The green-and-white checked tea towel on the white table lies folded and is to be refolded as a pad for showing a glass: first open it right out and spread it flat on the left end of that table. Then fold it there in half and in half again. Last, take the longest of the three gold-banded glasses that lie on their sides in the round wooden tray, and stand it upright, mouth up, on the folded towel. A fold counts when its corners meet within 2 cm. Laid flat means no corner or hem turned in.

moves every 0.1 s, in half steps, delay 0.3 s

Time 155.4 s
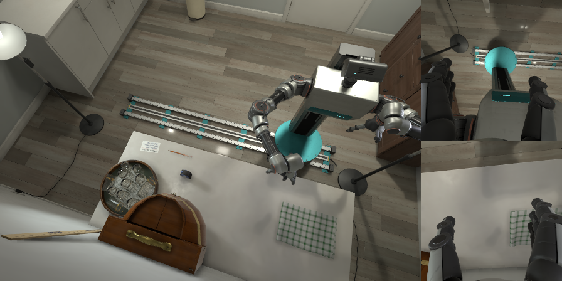C567 R587824336500600500595500469126t500425645i523574647m500574647r477574647e555777411 L700797385500600500405500531126t500576645i523426647m500426647r477426647e774758353

hold
Li500498499r500498499
Li500490495r500490495
Li500483491r500486493
Li500478487r500480489
Li500484490r500484491
Li500489492r500487491
Li500492494r500491492
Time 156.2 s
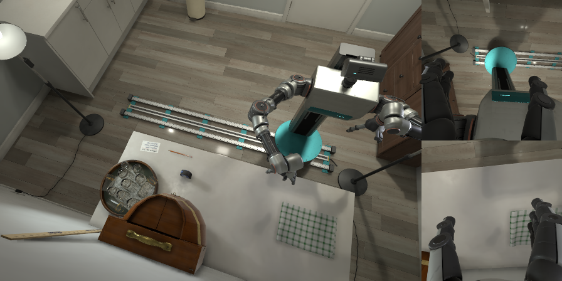C567 R587824336500600500595500469126t500425645i523574647m500574647r477574647e555777411 L700797385500600500405500531126t500576645i523415641m500426647r477416642e774758353

hold
hold
Ri500503499r500503499
Ri500511495r500511495 Lr500499500
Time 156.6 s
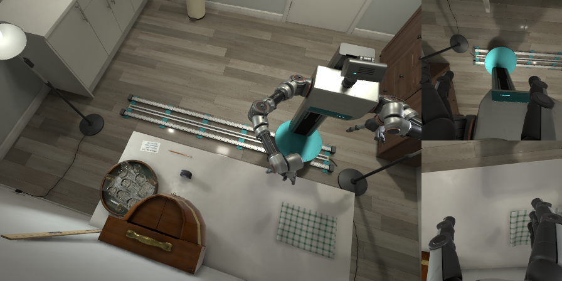C567 R587824336500600500595500469126t500425645i523574647m500574647r477574647e555777411 L700797385500600500405500531126t500576645i523399631m500426647r477400632e774758353

Ri500517491r500517491
Ri500519489r500519489
Ri500514491r500514491
Ri500512491r500512491
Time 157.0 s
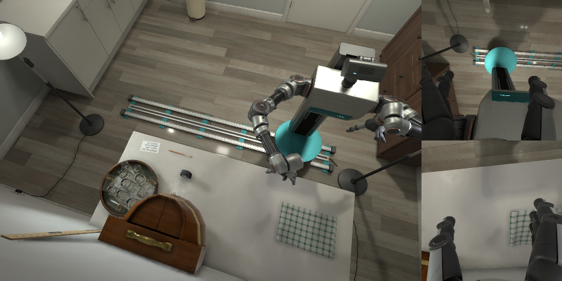C567 R587824336500600500595500469126t500425645i523579644m500574647r477579644e555777411 L700797385500600500405500531126t500576645i523397629m500426647r477397628e774758353

Ri500509493r500509493
hold
Ri500504497r500504497
B500495500
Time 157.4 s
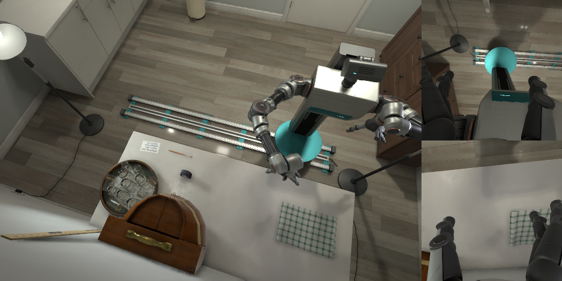C567 R587824336500600500595500469126t500424645i523597633m500574647r477597633e555777411 L700797385500600500405500531126t500576645i523397629m500426647r477397629e774758353

B500483500
B500467500
B501454500
B501447500
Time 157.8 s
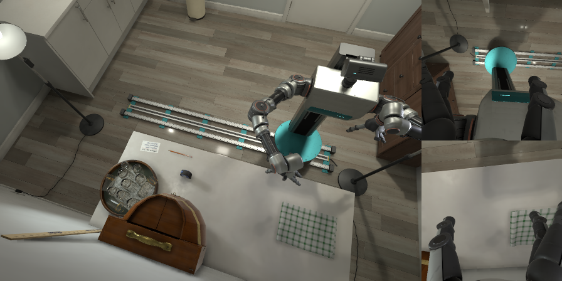C567 R586823336499600500595501469126t500424645i523603629m500574647r477603629e553777412 L698797386499600500405499531126t500576645i523397629m500426647r477398629e771758354

B500448500
B500456500
B501469500
B501485500
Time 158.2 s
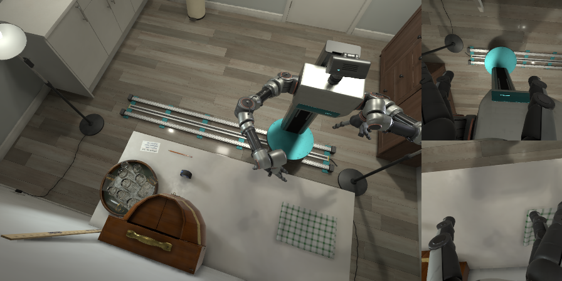C567 R563824343500600500595500469126t500424645i523603629m500574647r477603629e532777419 L676797393500600500405500531126t500576645i523397629m500426647r477398629e751758361

hold
hold
hold
hold
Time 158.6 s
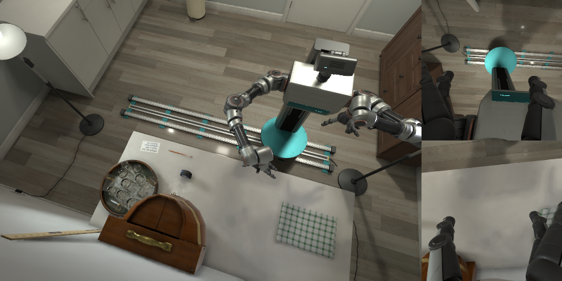C567 R555824346500600500595500469126t500424645i523603629m500574647r477603629e523777421 L667797395500600500405500531126t500576645i523397629m500426647r477398629e742758363

hold
hold
hold
hold
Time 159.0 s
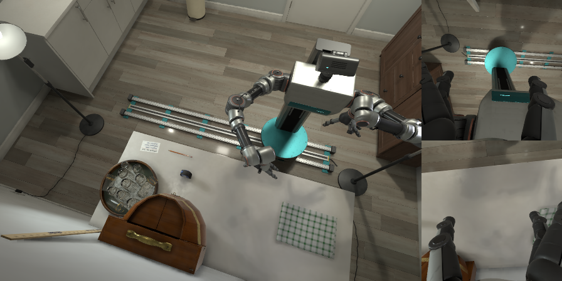C567 R556824345500600500595500469126t500424645i523603629m500574647r477603629e524777421 L668797395500600500405500531126t500576645i523397629m500426647r477398629e743758363

hold
L497500502503500501500
L495500503508500505500
L492500502511498507500
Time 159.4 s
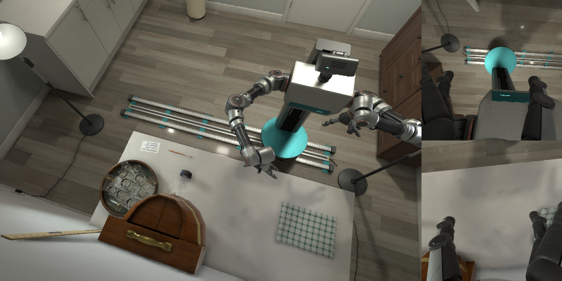C567 R556824345500600500595500469126t500424645i523603629m500574647r477603629e524777421 L669797395500600500405500531126t500576645i523397629m500426647r477398629e743758363

L489500505517498508500e506528487
L487500506521498511500e504538484
L484498505524496513500e510542485
L480496505528494516500e514546484
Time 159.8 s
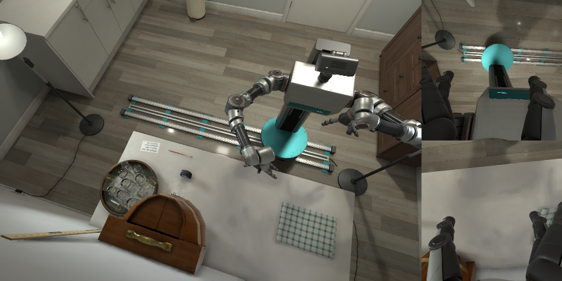C567 R556824345500600500595500469126t500424645i523603629m500574647r477603629e524777421 L667797396496600507405494530126t500576645i523397629m500426647r477398629e743760363

L479492504532494518500e514554484
L478488499536492520500e517562485
L477486493540488523500e521568488
L477482486542486523500e524574490
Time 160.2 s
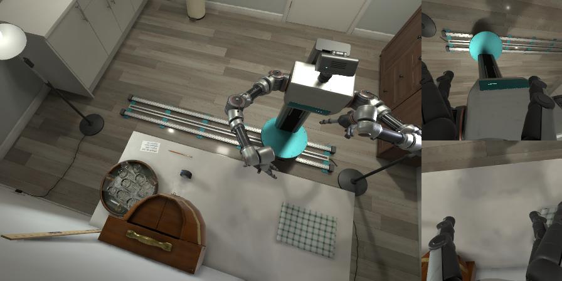C567 R556824345500600500595500469126t500424645i523603629m500574647r477603629e524777421 L663796398485595526405478524126t500576645i523397629m500426647r477398629e745769359

L479480480545484524500e525578494
L480476470549480526500e529580501
L483474457549478526500e534582505
L486474443552474527500e535582511
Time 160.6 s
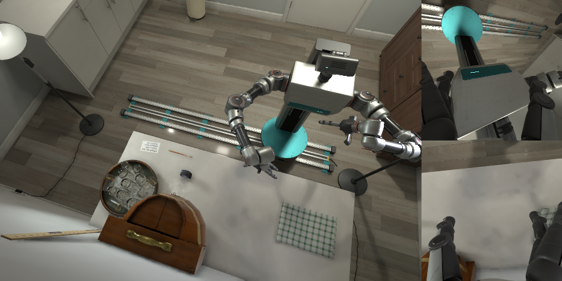C567 R556824345500600500595500469126t500424645i523603629m500574647r477603629e524777421 L657791396463576553411455502126t500576645i523397629m500426647r477398629e750788356

L492478430553470526500e537586519
L499484414552466524500e539584526
L506490398552462524500e544578534
L515498386557458524500e546574540
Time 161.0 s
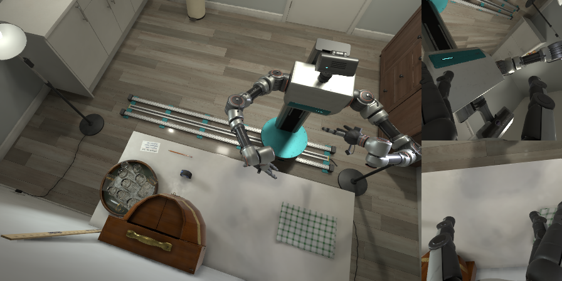C567 R556824345500600500595500469126t500424645i523603629m500574647r477603629e524777421 L653785384438542566424444466126t500576645i523397629m500426647r477398629e758806359

L513494368568452524500e543570544
L496480359588448521500e525560534
L473470364603454519500e504548518
L457478372610462515500e491532505
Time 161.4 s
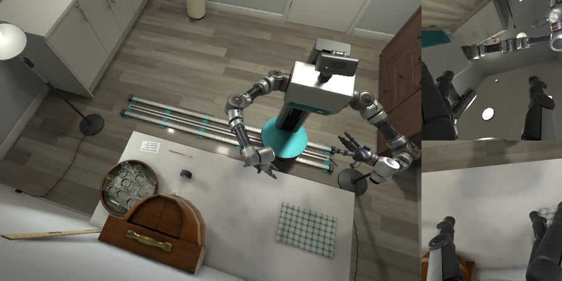C567 R556824345500600500595500469126t500424645i523603629m500574647r477603629e524777421 L655783362417507556448454428126t500576645i523397629m500426647r477398629e765818365

L451506373615468508500e483528499
L451544373619472503500e480530498
L451586380619474496500e480528498
L450624399619476488500e480526498
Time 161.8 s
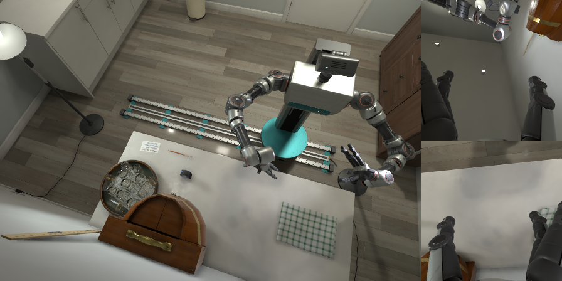C567 R556824345500600500595500469126t500424645i523603629m500574647r477603629e524777421 L648778327406466509480529406126t500576645i523397629m500426647r477398629e766829369

L452648424616478483500
L457650452609480478500
L464622475600480476500e476504487
L473580493590480478500e471490480
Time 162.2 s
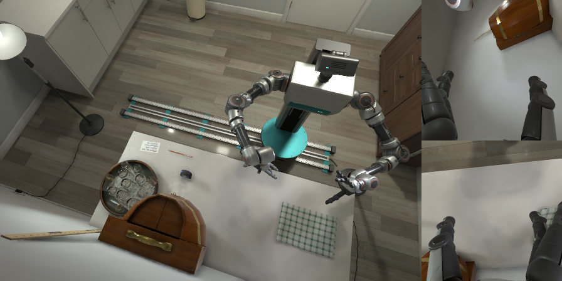C567 R556824345500600500595500469126t500424645i523603629m500574647r477603629e524777421 L638804303407484467497593463126t500576645i523397629m500426647r477398629e761834368

L482544501579478480500e474470473
L497522502572472480500e477454470
L512518500571468478500e480446470
L526522501572464480500e482442474
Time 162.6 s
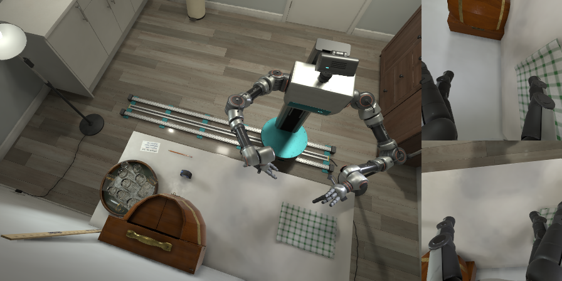C567 R556824345500600500595500469126t500424645i523603629m500574647r477603629e524777421 L633824299414525456511594531126t500576645i523397629m500426647r477398629e756832364

L540526501572458480500e488442479
L550526505569454479500e492442484
L556522511565454479500e494446487
L559514516558456479500e497448490
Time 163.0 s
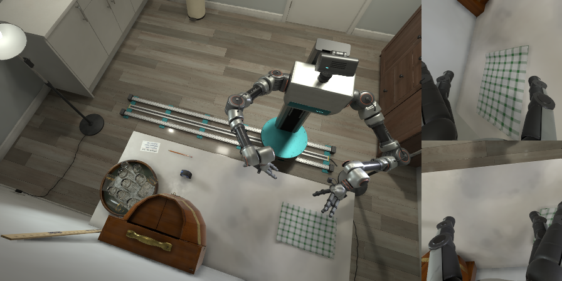C567 R556824345500600500595500469126t500424645i523603629m500574647r477603629e524777421 L639830299432560458506562578126t500576645i523397629m500426647r477398629e753821358

L557506521550458479500e495450491
L554502523543462478500e493454492
L547496523535466481500e494458494
L541492522529470482500
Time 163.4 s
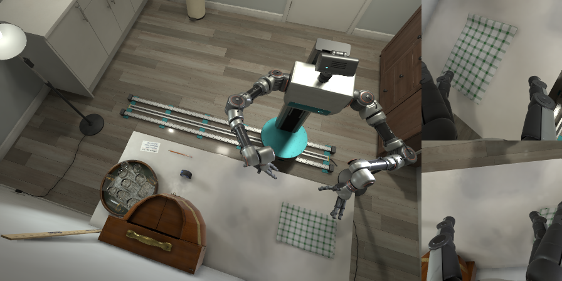C567 R556824345500600500595500469126t500424645i523603629m500574647r477603629e524777421 L652835303455584471481523596126t500576645i523397629m500426647r477398629e752810356

L536492520524476485500
L527492517518482487500
L519494512513488490500
L511496507508492493500e497486499
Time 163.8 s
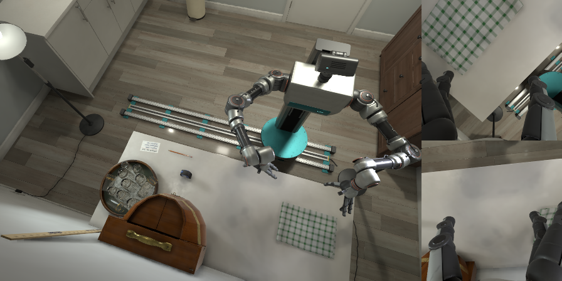C567 R556824345500600500595500469126t500424645i523603629m500574647r477603629e524777421 L662833309471594484461504592126t500576645i523397629m500426647r477398629e752803356

Le500490500
hold
L500500500
L500500500
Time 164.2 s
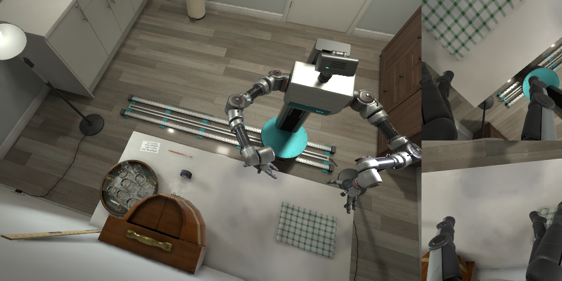C567 R556824345500600500595500469126t500424645i523603629m500574647r477603629e524777421 L665832311477597488455500589126t500576645i523397629m500426647r477398629e752800356

hold
R509506492498500501500t500506500m500494500
R523514479497500502500t500512500m500489500
R540524462492500502500m500489500
R557534447489500502500t500510499m500489499
R566542439488500503500t500508499m500489499
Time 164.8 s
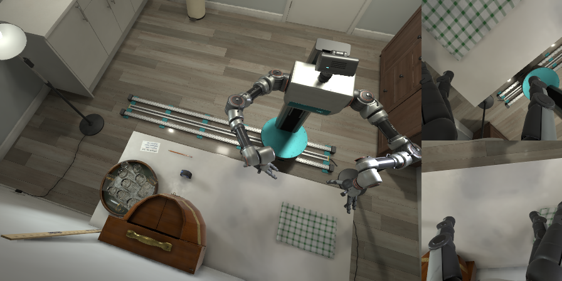C567 R557825344499600499595500469125t500427645i523603629m500570647r477603629e525777419 L665832311477597488455500589126t500576645i523397629m500426647r477398629e752800356

R567544436487500506500t500507500m500489500
R565542437487500506500t500506500m500488500
R566540439486500504500t500506500m500489500
R568540438486500504500t500507500m500495500
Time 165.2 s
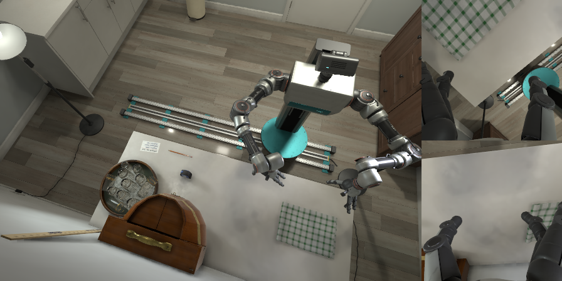C567 R570832332497600492595500469098t500440645i523603629m500556646r477603629e535780410 L665833311477597488455500589126t500576645i523397629m500426647r477398629e752800356

R568542438486500504500t500508500m500496500
R565544437486500504500t500509500
R565544437486500504500t500501500
R565542437486498504500t500505500i500497502m500485499r500497502
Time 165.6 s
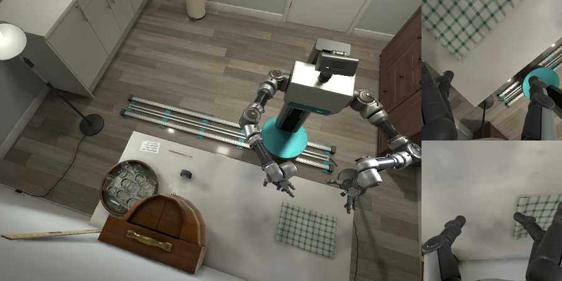C567 R584841319494598483595500468082t500446645i523603629m500545646r477603629e549785400 L665832311477597488455500589126t500576645i523397629m500426647r477398629e752800356

R566542439486498504500t500500499i500500499m500499500r500500499
R561548442489500505500t500504499i500501499r500501499
R553560449489500505500t500504500
R536564467
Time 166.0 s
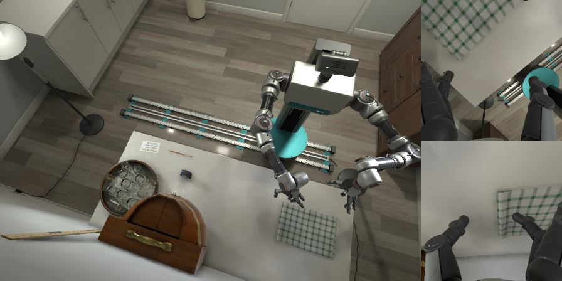C567 R599851305492596474595500469070t500451645i523601630m500538646r477601630e567792392 L665833311477597488455500589126t500576645i523397629m500426647r477398629e752800356

R513558487494500501500
R501538497
hold
R499502498
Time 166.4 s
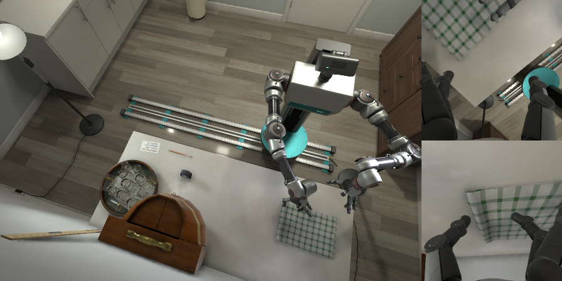C567 R609863296489594469595500469070t500454645i523603628m500542647r477603628e580800389 L665833311477597488455500589126t500576645i523397629m500426647r477398629e752800356

hold
R500500500
R500502500
hold
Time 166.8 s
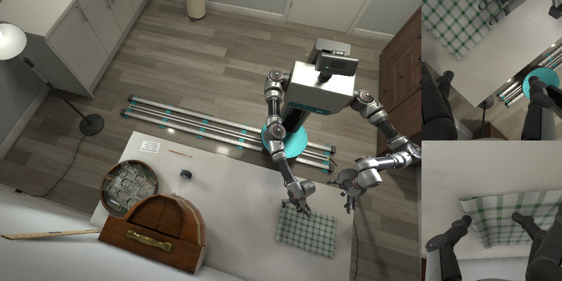C567 R608867296489594467595500469070t500455645i523603629m500543647r477603629e579801389 L665832311477597488455500589126t500576645i523397629m500426647r477398629e752800356

R500504500
R500506500
hold
hold
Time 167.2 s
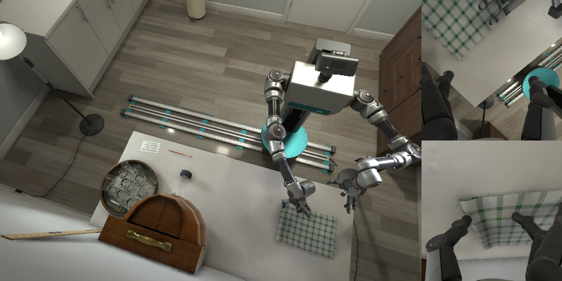C567 R608867296489594467595500469070t500455645i523603629m500543647r477603629e580802389 L665833311477597488455500589126t500576645i523397629m500426647r477398629e752800356

hold
R500502500
R500504500
R500506500
R500506500
R500504500
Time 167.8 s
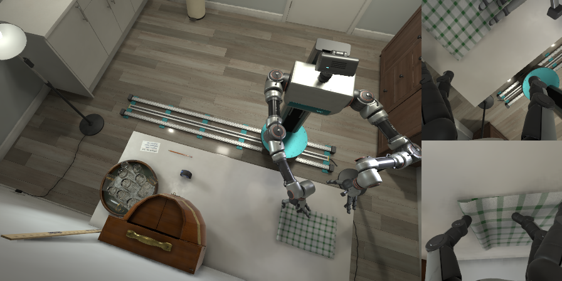C567 R608868296489594467595500469070t500455645i523603629m500543647r477603629e580802389 L665832311477597488455500589126t500576645i523397629m500426647r477398629e752800356

hold
hold
R500504500
hold
hold
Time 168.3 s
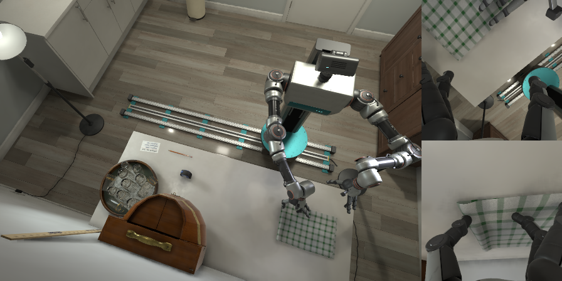C567 R608869296489594467595500469069t500455645i523603629m500543647r477603629e580803389 L665832311477597488455500589126t500576645i523397629m500426647r477398629e752800356

R500504500
R500506500
hold
Rt500500499
Rm500501500
hold
Rt500499500
R492504510
R481504526
R464504545t500499501
R450502561502500499500
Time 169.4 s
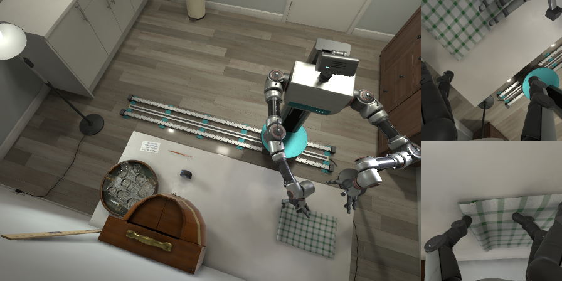C567 R608869296489594467595500469070t500456644i523603629m500543646r477603629e578802389 L665832311477597488455500589126t500576645i523397629m500426647r477398629e752800356

R442502570t500500501m500497501
R441504576t500504500i500499501m500495500r500499501
R441502576t500508500i500495504m500489500r500495504
R441502576t500512499i500494505m500482498r500494505
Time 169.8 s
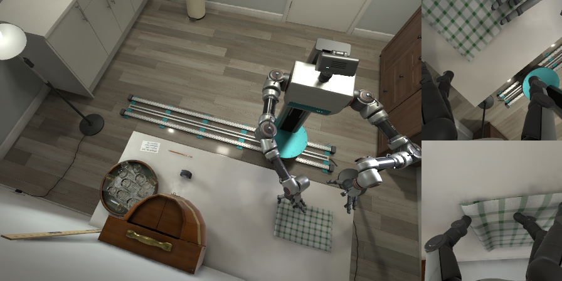C567 R600869307489594467595500469073t500455645i523603629m500546646r477603629e558798395 L665832311477597488455500589126t500576645i523397629m500426647r477398629e752800356

R442502575t500511499i500494505m500483498r500494505
R441502573t500509499i500494505m500488499r500494505
R441502573t500507499i500494505r500494505
R442502575t500505500i500493505r500493505
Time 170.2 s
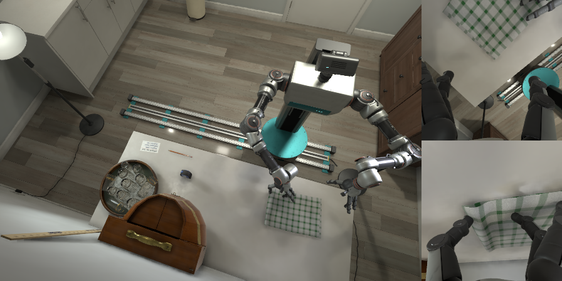C567 R589869321490594466595499469061t500460645i523600632m500539646r477600632e543794402 L665832311477597488455500589126t500576645i523397629m500426647r477398629e752800356

R442502575m500499501
R443502572i500498501r500498501e444488562
R443502572i500500499m500500501r500501499e448490564
R443502572i500503498r500504497e450494568
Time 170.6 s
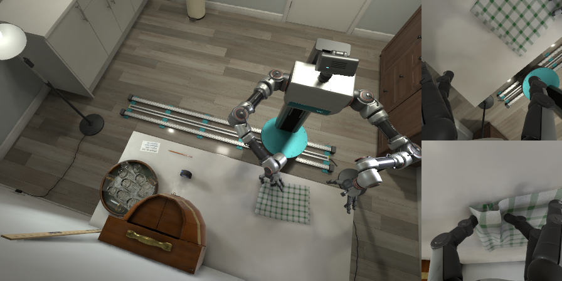C567 R575869339490594467595499469041t500470644i523592638m500528645r477592638e523792418 L665832311477597488455500589126t500576645i523397629m500426647r477398629e752800356

R441502573503500501500i500505497r500505496
R441504573i500505496r500505496
R451504562i500504497r500505497
R464502548i500503497m500499500r500504497
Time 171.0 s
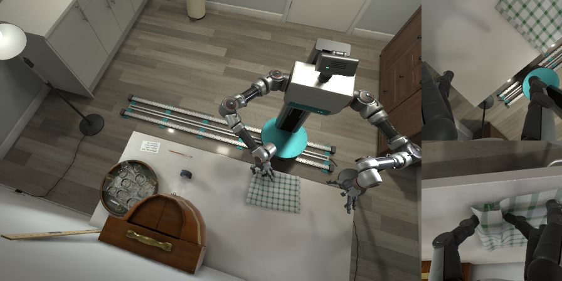C567 R562869355490594467595499469041t500471644i523593637m500529646r477592637e511790434 L665832311477597488455500589126t500576645i523397629m500426647r477398629e752800356

R477502528i500503497r500503498
R489504509i500502498m500500501r500502498
Ri500502498
Ri500502499
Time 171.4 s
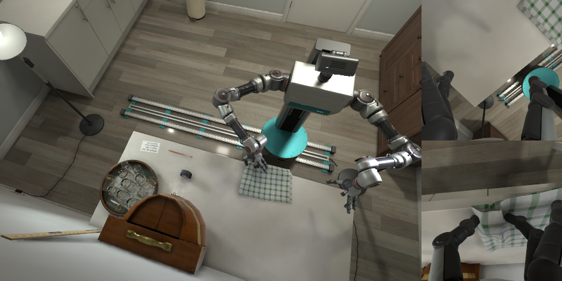C567 R553869367490594467595499469041t500471644i523597634m500529646r477599633e505791445 L665832311477597488455500589126t500576645i523397629m500426647r477398629e752800356

hold
R501500497503500501500r500504496
R505482492506504499500m500499500
R511462484510508497500e515474475
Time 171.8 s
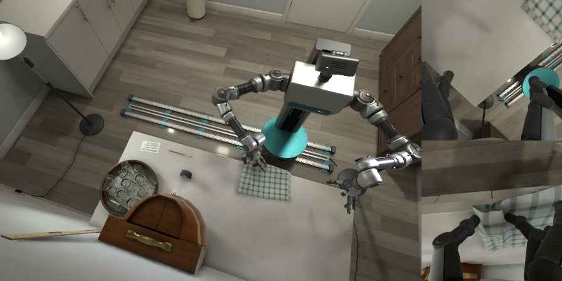C567 R552869368490594467595499469041t500471644i523600631m500530647r477597634e505791447 L665832311477597488455500589126t500576645i523397629m500426647r477398629e752800356

R522440470516512495500
R532434460520514495500t500493501i500502498m500505500r500506495
R544452445514516496500t500487501m500511500
R552476431505520497500t500485501m500513500
